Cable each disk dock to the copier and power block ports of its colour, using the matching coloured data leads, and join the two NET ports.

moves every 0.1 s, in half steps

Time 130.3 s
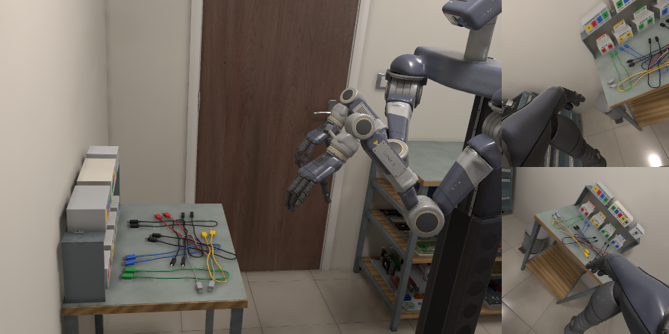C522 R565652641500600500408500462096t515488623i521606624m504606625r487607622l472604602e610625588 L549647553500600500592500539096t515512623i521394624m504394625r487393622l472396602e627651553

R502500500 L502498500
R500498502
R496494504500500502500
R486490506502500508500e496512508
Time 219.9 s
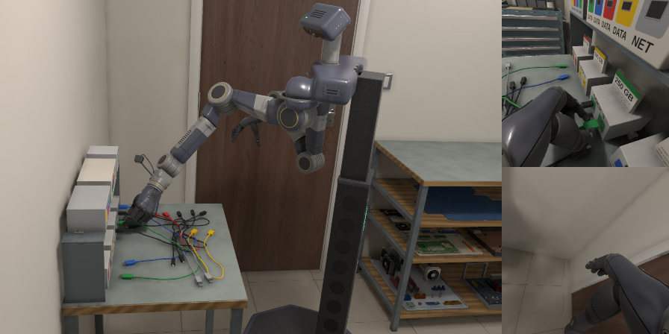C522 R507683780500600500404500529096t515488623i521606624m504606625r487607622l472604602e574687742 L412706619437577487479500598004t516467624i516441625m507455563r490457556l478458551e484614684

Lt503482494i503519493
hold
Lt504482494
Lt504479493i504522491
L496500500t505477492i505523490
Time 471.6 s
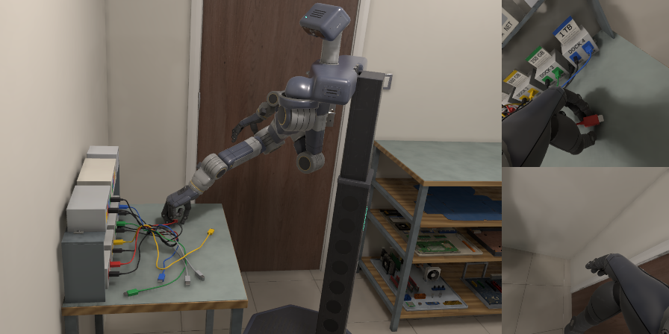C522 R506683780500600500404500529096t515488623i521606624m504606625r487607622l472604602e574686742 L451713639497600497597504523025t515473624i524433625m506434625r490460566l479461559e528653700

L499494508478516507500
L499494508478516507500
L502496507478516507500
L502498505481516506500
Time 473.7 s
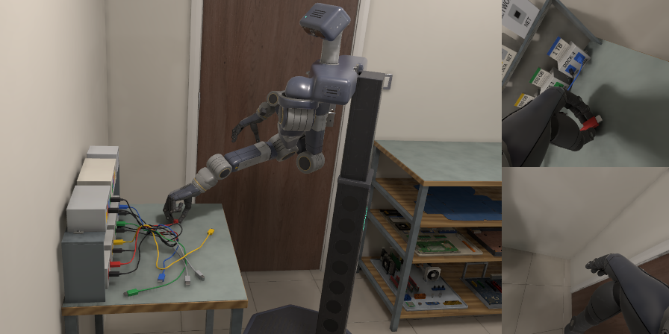C522 R507683780500600500404500529096t515488623i521606624m504606625r487607622l472604602e574686742 L451712640489597479599513507013t516467624i523439626m507440626r490460562l479460555e541658699

Lr500500497l500500498
hold
L501500498504500500500
L501502496512498496500r500499498l500499498
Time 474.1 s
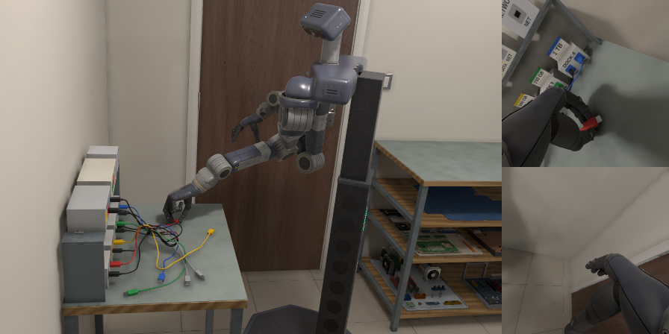C522 R507683780500600500404500529096t515488623i521606624m504606625r487607622l472604602e574686742 L450712640489597479599512507013t515467624i523439625m507440626r490460559l479460553e540658699

L502502494517496494500e462494499
L500504494521496491500
L500504496522496491500r499499499l500499499
L500504496522496491500
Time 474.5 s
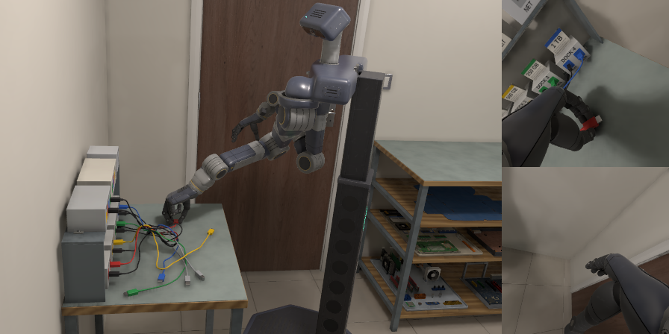C522 R506683780500600500404500529096t515488623i521606624m504606625r487607622l472604602e574686742 L450713640496600495599505512013t515467624i523439625m507440626r490459557l479459552e531658698

L500504496520496492500
Lr500499499
hold
hold
Lt501488497i500505499m499506498r500499500
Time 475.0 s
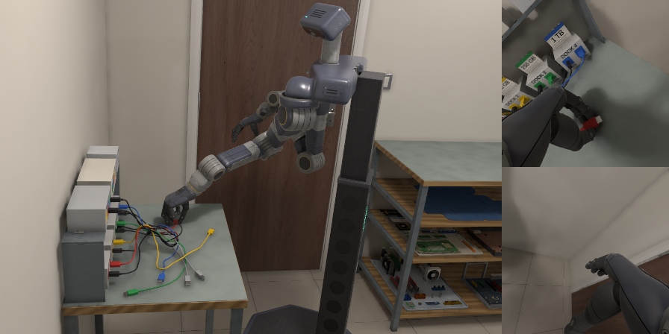C522 R507683780500600500404500529096t515488623i521606624m504606625r487607622l472604602e574686742 L450713639499600503599500514013t515467624i523439625m507440625r490458556l478459551e526658696

Lt502480493i499509497m499510496l500500501
Lt503473489i498512495m499514494
Li498512495
Li498513495l500500499
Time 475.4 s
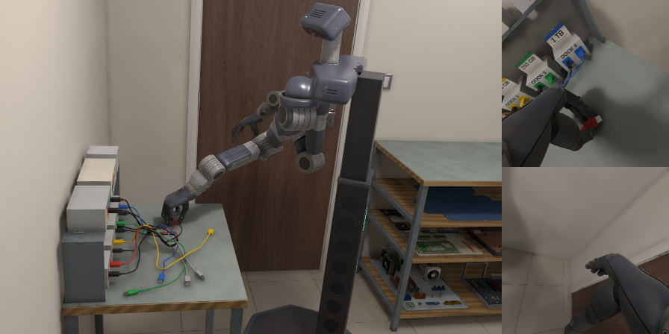C522 R506683780500600500404500529096t515488623i521606624m504606625r487607622l472604602e574686742 L450713639499600503599500514011t515466624i523440625m506440625r490457557l478459552e526658696

hold
hold
L503496497
L504490495501498498500
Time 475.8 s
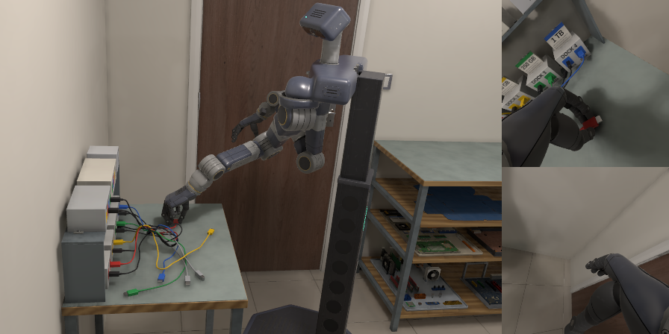C522 R506683780500600500404500529096t515488623i521606624m504606625r487607622l472604602e574686742 L450712639500600504599500514011t515466624i524440625m507440626r490457556l478459551e526658696

L503482492500486500500t503476491i498512496r500500499
L501474492500472500500
L501466492500466500500
L499458487500464500500
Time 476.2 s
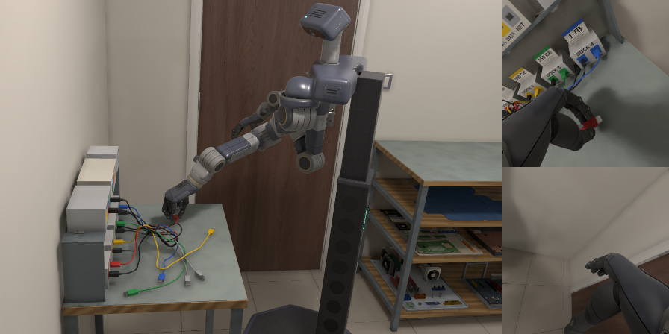C522 R507683780500600500404500529096t515488623i521606624m504606625r487607622l472604602e574686742 L450706638499600504594500534011t515466624i524440625m507440626r490457556l478459551e524650701

L497452484502464501500e474432531
L498448482501464503500e473426526
L498446478499464502500e475428521
L496446477500464500500
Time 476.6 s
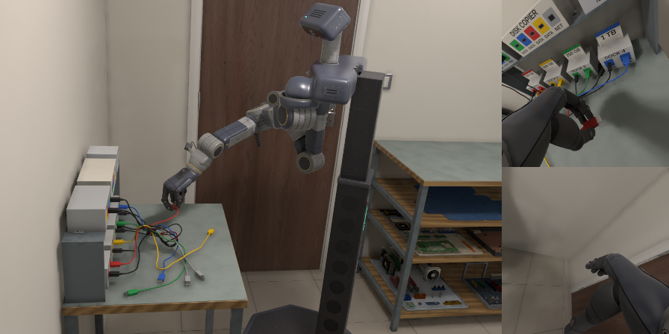C522 R506683780500600500404500529096t515488623i521606624m504606625r487607622l472604602e574686742 L449696634497600504583500556011t515467624i524440625m507440626r490457556l478459551e519635707

L494446475500464500500
L493446472499464502500
L493448472499464502500
L496448471499464502500
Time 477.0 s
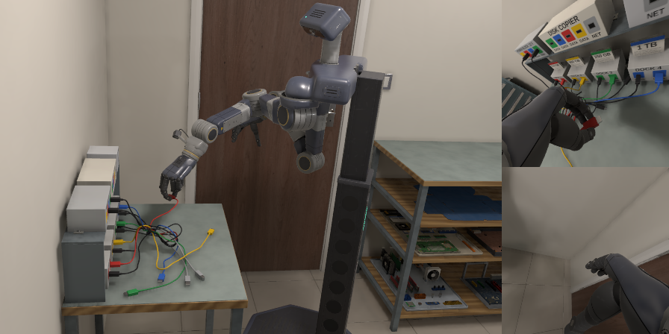C522 R506683780500600500404500529096t515488623i521606624m504606625r487607622l472604602e574686742 L447683628494600503561501579011t515467624i524440625m507440626r490457556l478459551e513621708

L496450471499464502500
L494450470502464501500
L492450469502464501500
L491452467499464502500
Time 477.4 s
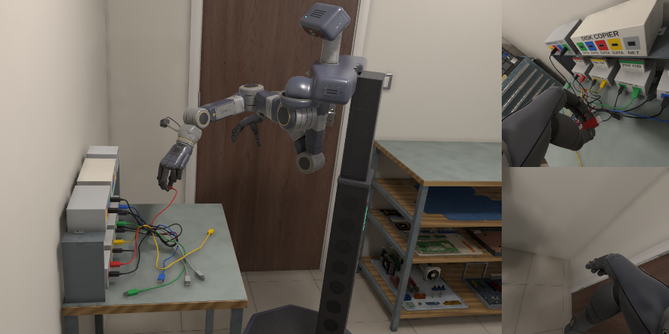C522 R506683780500600500404500529096t515488623i521606624m504606625r487607622l472604602e574686742 L445671621493600502537501593011t515467624i524440625m507440626r490457556l478459551e509616706

L489454466499464502500
L487458465499464502500e465498479
L483466466499464502500e462498475
L478474468499464504500
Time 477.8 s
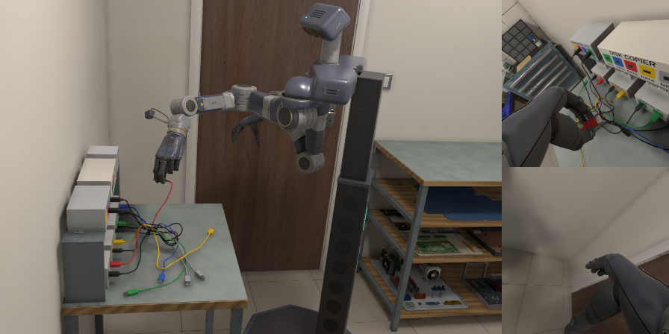C522 R506683780500600500404500529096t515488623i521606624m504606625r487607622l472604602e574687742 L442664615491600499513502599011t515467624i524440625m507440626r490457556l478459551e501616701

L475486474499464504500
L478494479499466502500
L482498485499476502500
L486500491499488502500
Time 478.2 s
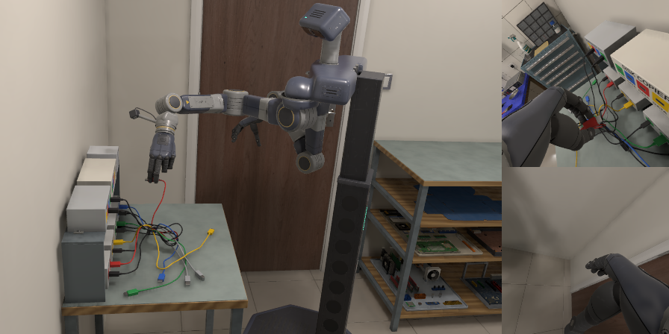C522 R506683780500600500404500529096t515488623i521606624m504606625r487607622l472604602e574687742 L436662610490599495488503599011t515467624i524440625m507440626r490457556l478459551e494619695

L493498495
L501498498500498500500
hold
hold
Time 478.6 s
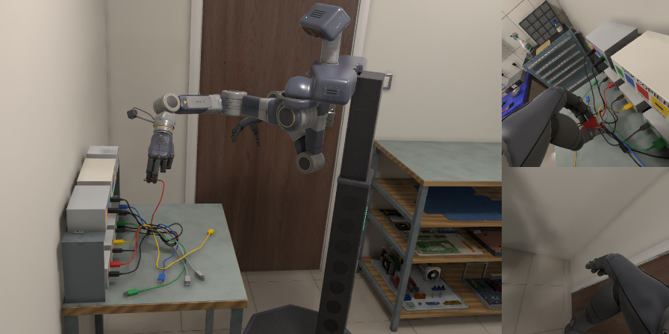C522 R507683780500600500404500529096t515488623i521606624m504606625r487607622l472604602e574687742 L436662609490599495486503599011t515467624i524440625m507440626r490457556l478459551e493619694

L486500497502500501500t502475490
L469498493502498501500t502474489i498512495e478490479
L457498490
L453498489
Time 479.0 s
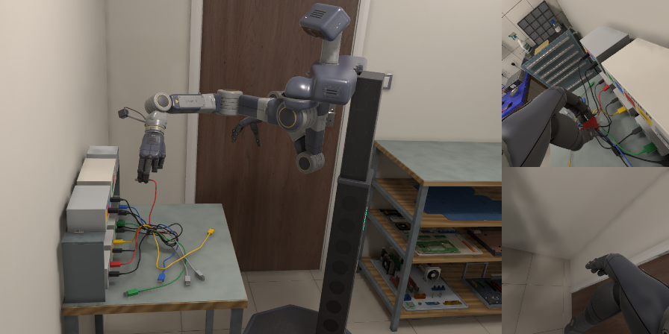C522 R506683780500600500404500529096t515488623i521606624m504606625r487607622l472604602e574687742 L429662608490599496485503599011t515466624i524440625m507440626r490457556l478459551e489618690

L453498489499498502500
L454498492501496503500
L464498493
L477498494
